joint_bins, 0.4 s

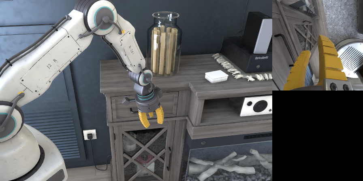R joints 15 51 102 11 30, 545 -129 105, 26 -7 -96, -69 -71 -14, 42. Torso joints 459. Camera -72 -515 694, 68 52 -52, 61 -80 -1

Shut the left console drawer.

134 116 124 156 121 239 128
